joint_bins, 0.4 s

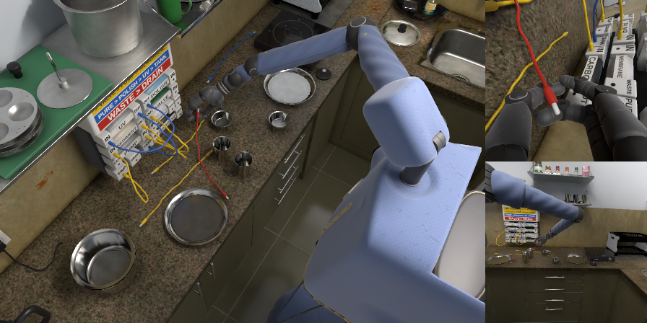R joints 73 56 -101 86 -10 20 75, 921 -275 125, 46 73 -51, 38 36 85, 0, tips 0 -13 171, 15 -1 172, -15 -25 120. Torso joints 856. Base. Camera 107 567 1502, 30 -47 -83, -84 -54 0

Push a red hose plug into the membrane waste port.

125 130 130 117 127 141 123 0 128 128 128 128 128 128 128 128 128 128 128 128 128
